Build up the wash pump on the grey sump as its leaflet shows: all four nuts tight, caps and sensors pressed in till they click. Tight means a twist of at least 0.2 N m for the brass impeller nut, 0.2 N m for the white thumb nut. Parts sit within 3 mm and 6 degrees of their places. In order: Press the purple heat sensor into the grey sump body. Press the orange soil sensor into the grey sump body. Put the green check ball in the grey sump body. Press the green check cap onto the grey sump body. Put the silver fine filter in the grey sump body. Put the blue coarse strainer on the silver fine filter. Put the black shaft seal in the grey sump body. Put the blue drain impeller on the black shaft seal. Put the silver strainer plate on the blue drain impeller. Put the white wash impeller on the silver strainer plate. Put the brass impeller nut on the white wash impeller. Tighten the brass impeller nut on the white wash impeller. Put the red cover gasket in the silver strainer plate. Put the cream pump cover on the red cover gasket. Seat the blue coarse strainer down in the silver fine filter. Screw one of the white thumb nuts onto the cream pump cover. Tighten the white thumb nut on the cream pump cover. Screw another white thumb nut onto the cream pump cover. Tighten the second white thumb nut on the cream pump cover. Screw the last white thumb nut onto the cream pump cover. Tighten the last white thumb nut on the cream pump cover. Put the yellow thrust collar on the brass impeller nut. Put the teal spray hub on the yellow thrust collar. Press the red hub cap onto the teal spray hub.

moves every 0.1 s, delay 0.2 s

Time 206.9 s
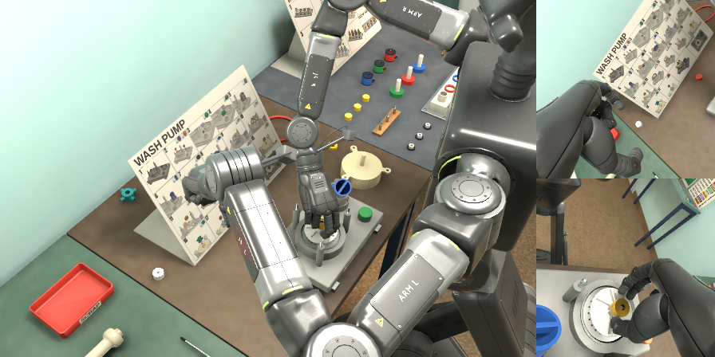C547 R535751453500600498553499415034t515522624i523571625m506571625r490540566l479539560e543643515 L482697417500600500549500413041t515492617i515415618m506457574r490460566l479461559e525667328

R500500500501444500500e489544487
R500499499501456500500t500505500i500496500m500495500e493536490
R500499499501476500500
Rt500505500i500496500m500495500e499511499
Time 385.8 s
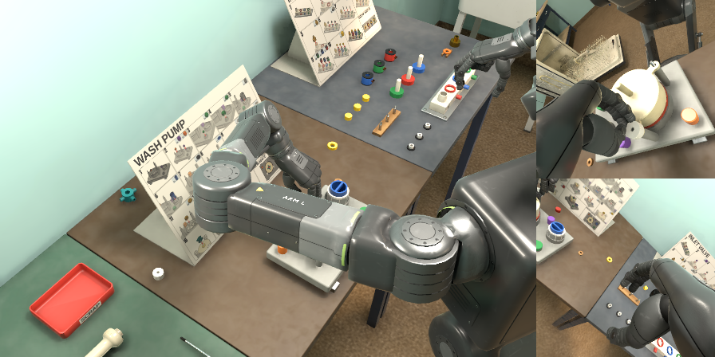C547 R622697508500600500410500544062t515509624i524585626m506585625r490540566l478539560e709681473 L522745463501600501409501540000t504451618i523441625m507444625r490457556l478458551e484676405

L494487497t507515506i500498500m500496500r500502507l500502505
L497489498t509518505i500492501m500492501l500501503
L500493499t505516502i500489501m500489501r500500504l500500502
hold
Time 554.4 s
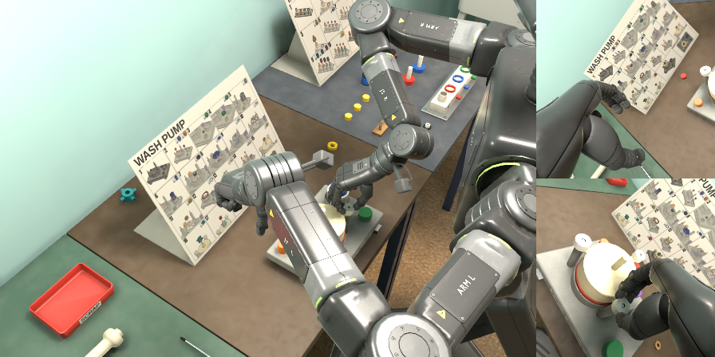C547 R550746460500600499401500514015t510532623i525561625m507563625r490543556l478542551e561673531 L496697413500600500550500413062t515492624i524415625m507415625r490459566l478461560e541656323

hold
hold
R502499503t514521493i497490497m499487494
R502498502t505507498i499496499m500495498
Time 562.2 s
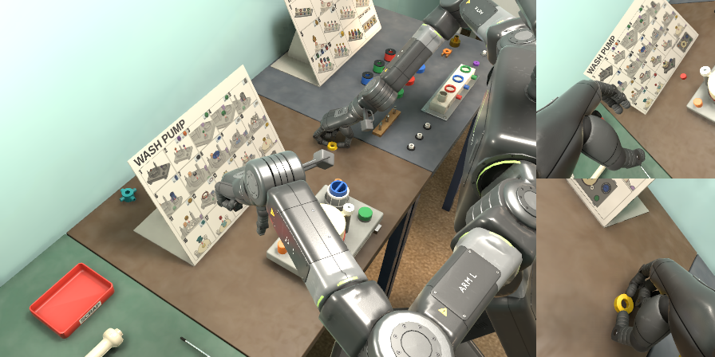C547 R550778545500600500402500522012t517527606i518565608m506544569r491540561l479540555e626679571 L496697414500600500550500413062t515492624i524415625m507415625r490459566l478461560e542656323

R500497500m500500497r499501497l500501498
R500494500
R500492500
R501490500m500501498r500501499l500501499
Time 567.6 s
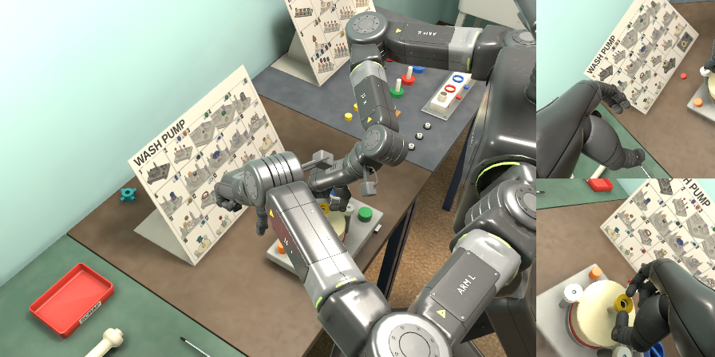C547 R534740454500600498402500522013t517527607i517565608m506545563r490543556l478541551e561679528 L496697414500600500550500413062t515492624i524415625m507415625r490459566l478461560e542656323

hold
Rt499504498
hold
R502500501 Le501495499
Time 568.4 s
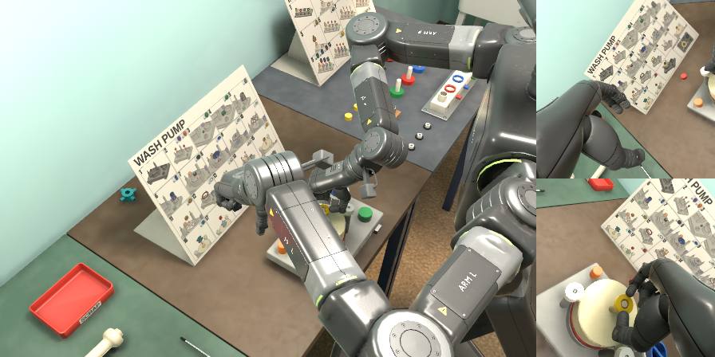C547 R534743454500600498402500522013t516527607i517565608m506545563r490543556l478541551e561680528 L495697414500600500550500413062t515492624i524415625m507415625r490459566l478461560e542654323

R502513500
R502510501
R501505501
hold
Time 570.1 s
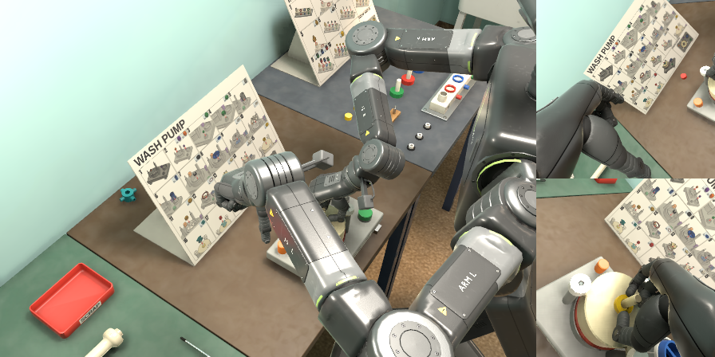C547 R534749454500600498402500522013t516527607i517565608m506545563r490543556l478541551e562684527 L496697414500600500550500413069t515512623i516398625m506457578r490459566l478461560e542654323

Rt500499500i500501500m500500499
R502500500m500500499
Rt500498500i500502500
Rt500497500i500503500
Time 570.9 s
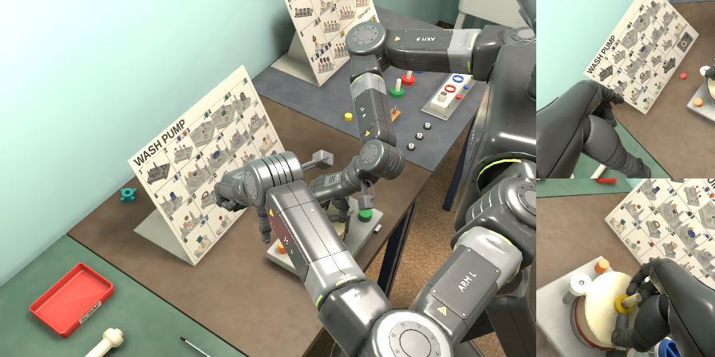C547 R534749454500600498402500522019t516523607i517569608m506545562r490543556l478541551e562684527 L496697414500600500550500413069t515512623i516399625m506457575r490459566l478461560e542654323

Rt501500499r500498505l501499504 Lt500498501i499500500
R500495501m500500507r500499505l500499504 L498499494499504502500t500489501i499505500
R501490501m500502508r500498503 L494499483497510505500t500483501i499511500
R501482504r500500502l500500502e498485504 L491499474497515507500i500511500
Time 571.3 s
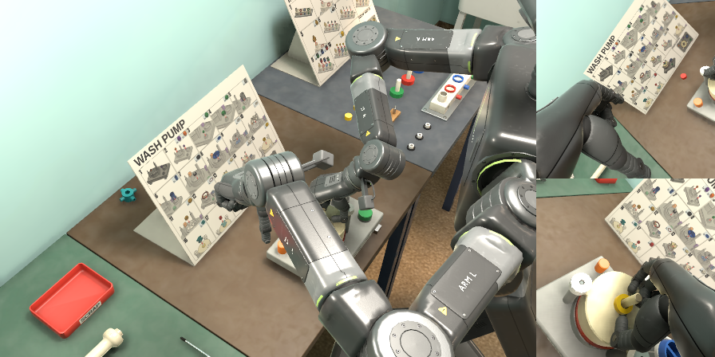C547 R535749454500600498402500522022t516521606i516573608m506543573r490541562l479539556e562684527 L496697413500600500550500413068t515511623i515399625m506457575r490459566l478461560e542655323

R502475509500498500500t500499500m500500501r500500501e501480510 L490499470497517508500t500489500i500511500
R502471520500496500500t499494501i499506499m500499496l501500501 L490499470497517509500t500488500i500512500
R503471534500493500500t498489509i498511508 L490499471497517509500t500493500i500510500
R503471544500491500500t499489511i499509509m500500497 L489499471497517509500t500495500i500504500
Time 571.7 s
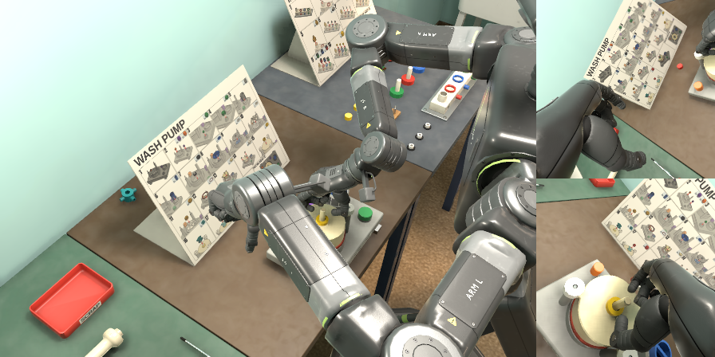C547 R535742456500600498402500520023t517521606i516573608m506544578r490540566l478539559e563677532 L491697403489599497531500405043t515493624i515414626m506457575r490459566l478461560e547658318

R504471548500490500500i500506508e539470550 L489499470498518509500t500501500i500501500
R504472547500490500500t499497503i500502503e543471544 L489499470499518510500t500496500i500505500m500500499r500500499
R504473546501490500500t499499501e548473542 L489499469500517510500t500499500i500501500r500501500e507504496
R504474545501490500500e552478537 L490499469500517509500t500496500i500504500
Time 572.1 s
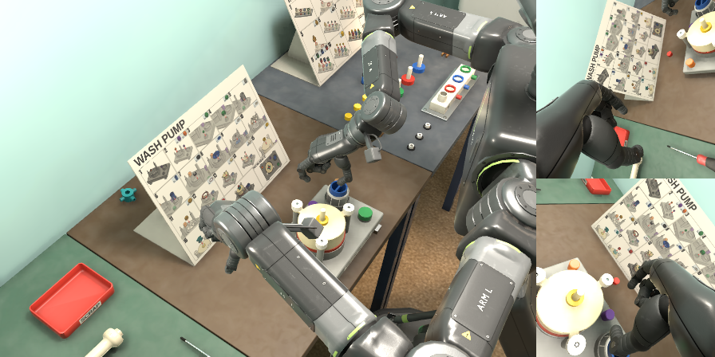C547 R535730473500600498400500508041t515509617i515584618m506544574r490540566l479539559e578666552 L486697391476597499507500400033t515487624i515421626m506457575r490459566l478461560e552660315

R503472546500490500500e557480534 L489499469500517509500t500499500i500498500
R503473548500490500500e558482527 L489500468501517509500m500500501
R503473547501491500500e555487522 L489500470501517509500r500499500
R503473547501491500500e552492516 L488500469502517509500
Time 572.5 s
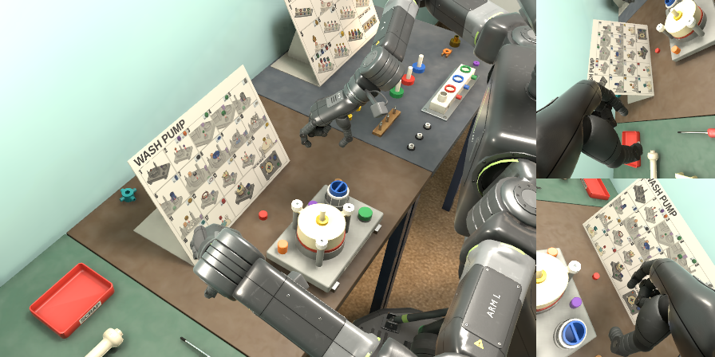C547 R537719492500600498400500494041t514508618i515585618m506544574r490540566l479539559e600657565 L480697378464593506483500401029t515484624i515423626m506457574r490460566l478461560e556662313

R503472547500490500500e550495512 L488499469503517509500
R503475546500490500500e545497508 L489501472503516508500
R503474545501490500500 L490499477502514507500
R503477540501491500500 L494499485501509505500
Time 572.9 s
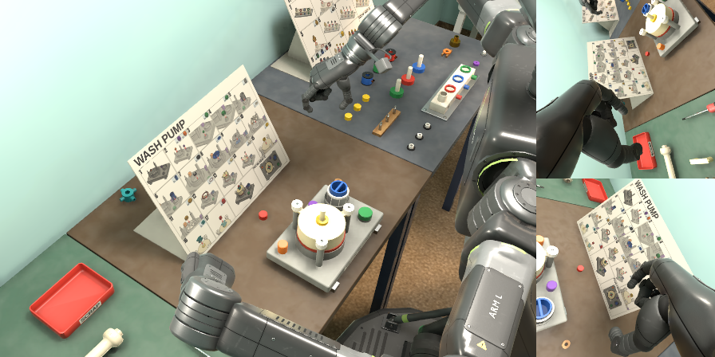C547 R538709511500600499402500480041t514508618i515585618m506544574r490540566l479539559e621655571 L475697365456588520460501408030t515484624i515422626m506457575r490460566l478461560e555662313

R503480535500492500500
R503484529500494500500 L500499499
R502487523501495500500
R501492515501497500500
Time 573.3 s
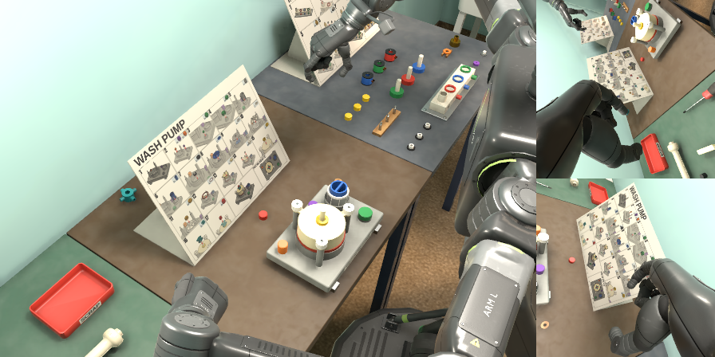C547 R538700526500600499405500469041t514508618i515585618m506544574r490540566l479539559e631656572 L473697360454584527450500413030t515484624i515422626m506457575r490460566l478461560e554662314

R501496507
hold
hold
hold
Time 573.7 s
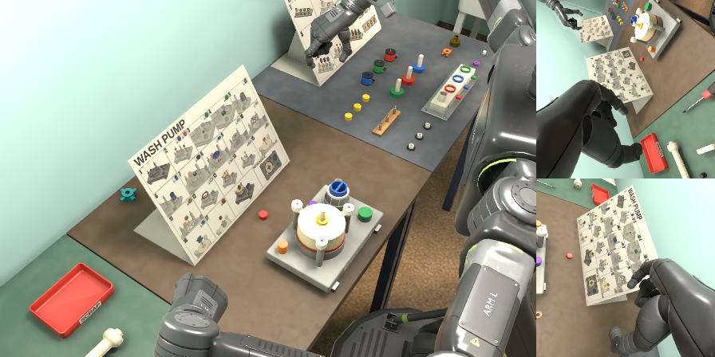C547 R539697531500600500406500466041t514508618i515585618m506544574r490540566l479539559e632656572 L473697360454585526450500413030t515484624i515422626m506457575r490460566l478461560e554662314

hold
R500500501 L501499501
L501499502
hold
L501498501
hold
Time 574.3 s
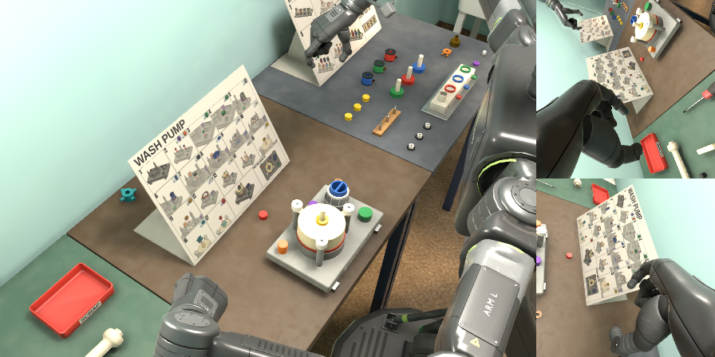C547 R539697531500600500406500466041t514508618i515585618m506544574r490540566l479539559e632656572 L473697360454585526451500413030t515484624i515422626m506457575r490460566l478461560e554662314

hold
B500500499
B502502493
B505505483
B509509471
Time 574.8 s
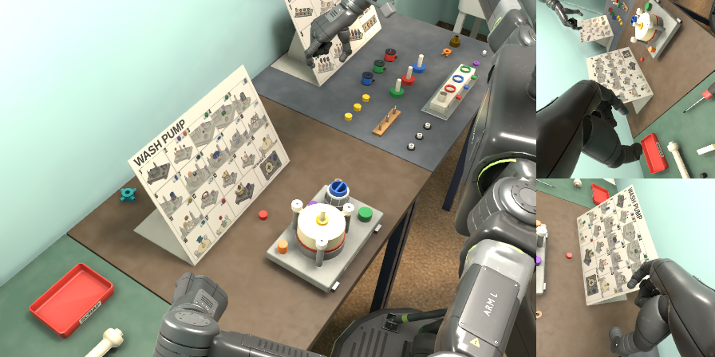C547 R539697531500600500406500466041t514508618i515585618m506544574r490540566l479539559e633656572 L473697361454585526450500413030t515484624i515422626m506457575r490460566l478461560e553662314

R498500500 B512513459
B516516449
L498501500 B519518439
B521520432
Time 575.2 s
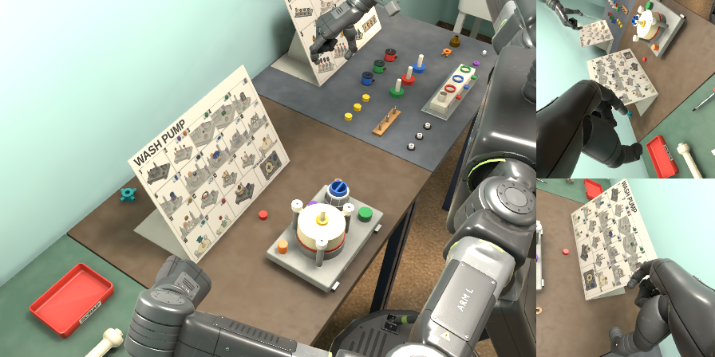C547 R543697536500600500403500475041t514508618i515585618m506544574r490540566l479539559e641656566 L462696372456585530443500418030t515484624i515422626m506457575r490460566l479461560e534662319

B523522425
B525523421
B526524418
B526524416
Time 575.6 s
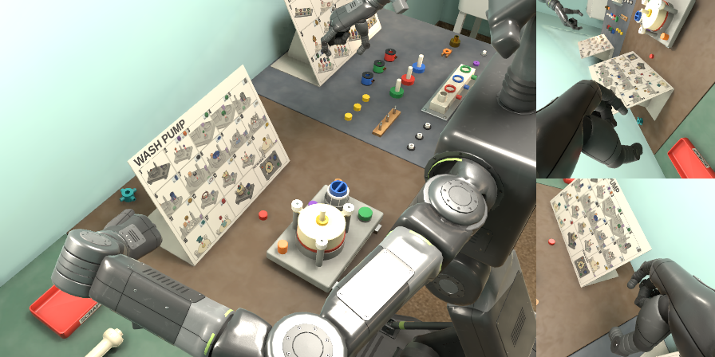C547 R552697543500600500400500494041t514508618i515585618m506544574r490540566l479539559e655656554 L440697399463585539428500431030t515484624i515422626m506457575r490460566l478461560e500662333

B525524417
B524523421
R502500501 B524522424
B522520430
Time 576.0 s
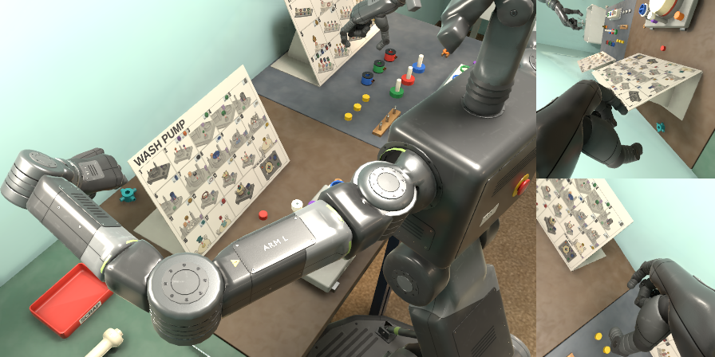C547 R565697550500600500402500518041t514508618i515585618m506544574r490540566l479539559e668656536 L422697436473585546413500450030t515484624i515422626m506457575r490460566l478461560e465662358

B519518437
B515516448
B513513459
B510510469
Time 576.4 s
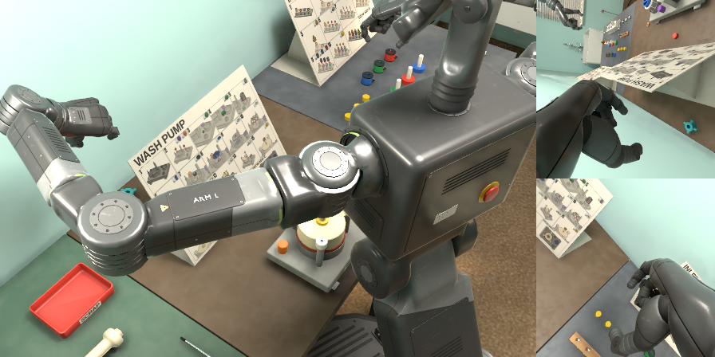C547 R577697554500600500407500536041t514508618i515585618m506544574r490540566l479539559e675656521 L415697469483585550405500468030t515484624i515422626m506457575r490460566l478461560e443662383

B506506480
hold
hold
hold
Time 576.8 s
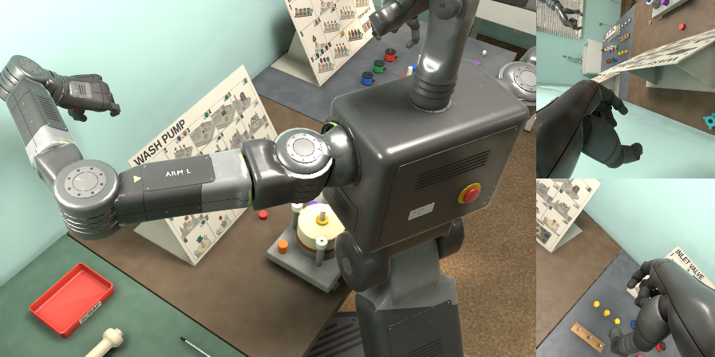C547 R582697554500600500410500544041t514508618i515585618m506544574r490540566l479539559e677656515 L413697483487585551403500475030t515484624i515422626m506457575r490460566l478461560e437662392

hold
hold
hold
hold
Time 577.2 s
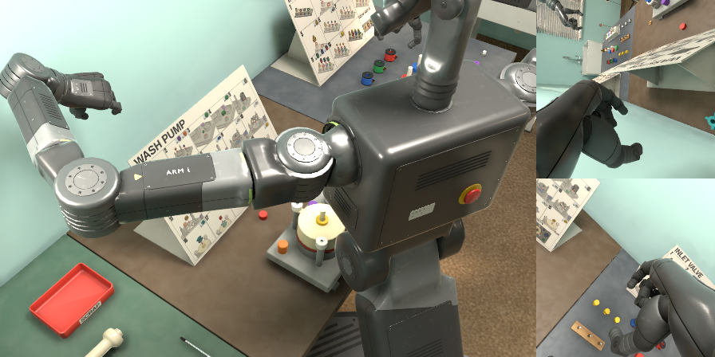C547 R583697554500600500410500544041t514508618i515585618m506544574r490540566l479539559e676656515 L414697483486585552403500475030t515484624i515422626m506457575r490460566l478461560e437662392

hold
hold
L501513501
L500529503
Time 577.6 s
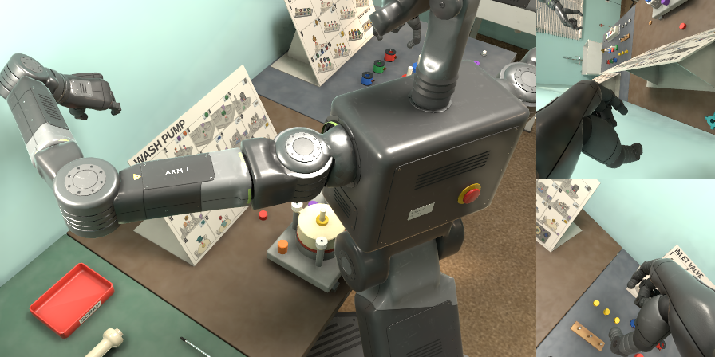C547 R582697554500600500410500544041t514508618i515585618m506544574r490540566l479539559e676656515 L414697483487585552403500475030t515484624i515422626m506457575r490460566l478461560e437662392

L499541505
L498544505
L498546505
L498546505
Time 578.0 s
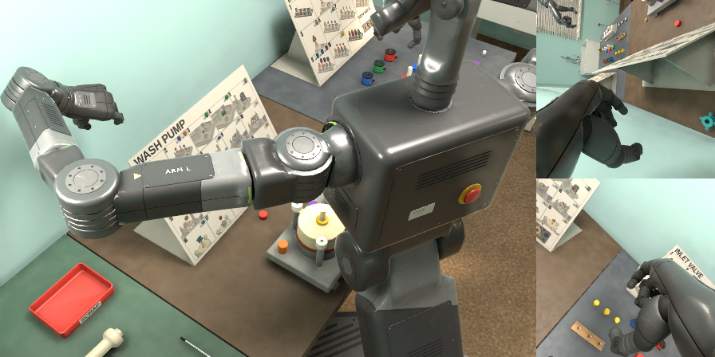C547 R582697554500600500410500544041t514508618i515585618m506544574r490540566l479539559e676656515 L413709484487585551403500475030t515484624i515422626m506457575r490460566l478461560e436664393

L499546505
L499546505
L499545505e498508516
L499546506
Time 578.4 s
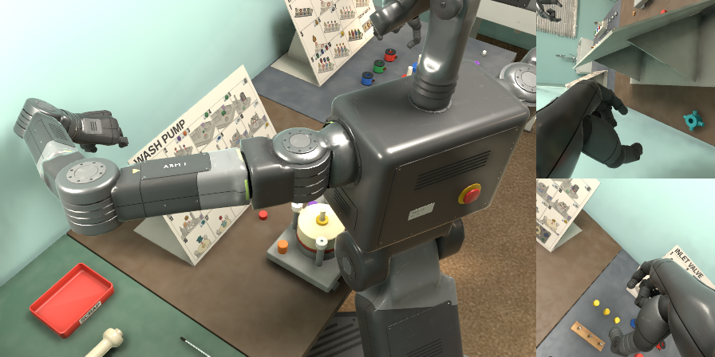C547 R582697554500600500410500544041t514508618i515585618m506544574r490540566l479539559e676656515 L412728486487585551403500475030t515484624i515422626m506457575r490460566l478461560e435667399

L500545507
L502544509e501524519
L504539511e502527518
L505535512500499500500e504527516
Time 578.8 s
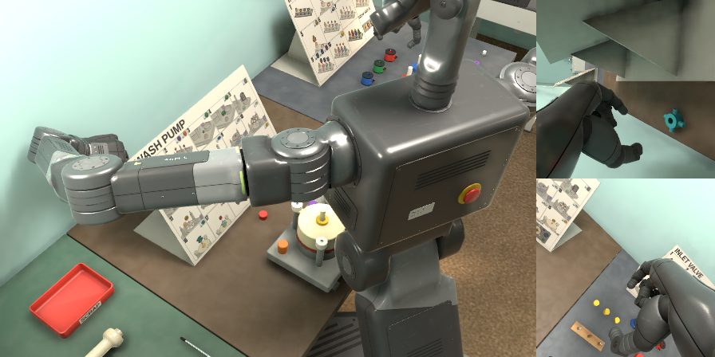C547 R582697554500600500410500544041t514508618i515585618m506544574r490540566l479539559e676656515 L412748489487585551403500475030t515484624i515422626m506457575r490460566l479461560e435674407

L505525511e504521512
L505519508e504517509
L504510505e502510505
hold
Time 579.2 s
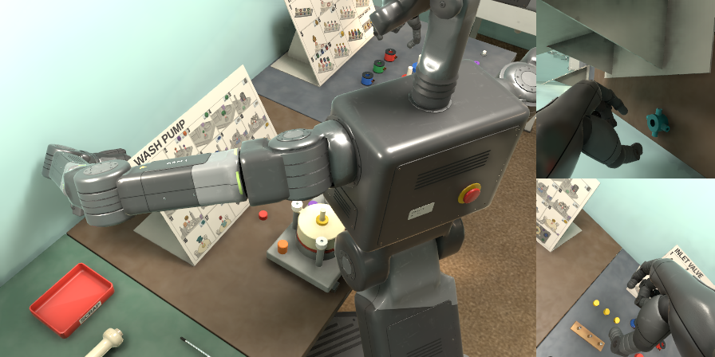C547 R582697554500600500410500544041t514508618i515585618m506544574r490540566l479539559e676656515 L413761494487585551403500474030t515484624i515422626m506457575r490460566l479461560e436683413

hold
hold
hold
hold
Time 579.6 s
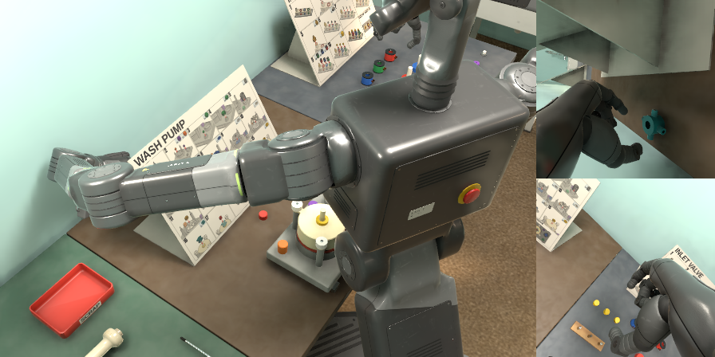C547 R582697554500600500410500544041t514508618i515585618m506544574r490540566l479539559e676656515 L414763494486585552403500474030t515484624i515422626m506457575r490460566l479461560e437684413

L500509498t500499500i500502500
L500519498499500500500t501494499i501507499m500500499r500500499l500500499e505515506
L501522498t500498500i500503500r500501500l501500500e506520506
L501517499t500495500i500505500r500500499e506517504
L501509499t500501500i500499500r500500501
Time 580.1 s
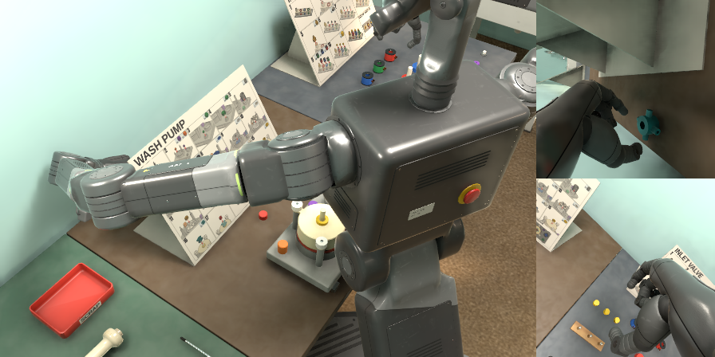C547 R582697554500600500410500544041t514508618i515585618m506544574r490540566l479539559e676656515 L414768494487585551403500474025t515481624i515426625m506457574r490460566l478461559e438689415

Li500499500m500500501
hold
Lt500498500i500503500
Lt500496500i500505500
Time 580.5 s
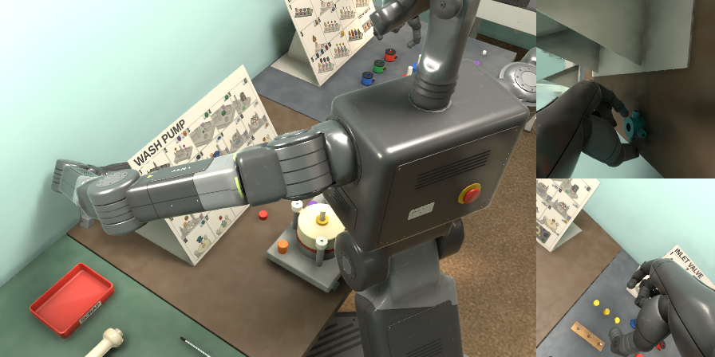C547 R582697554500600500410500544041t514508618i515585618m506544574r490540566l479539559e676656515 L414771494487585551403500474025t515481624i515425625m506457574r490460566l479461560e439691416

L500499500i500505500
Lt500496500i500505500
Li500505500
Lt500497501i500505500
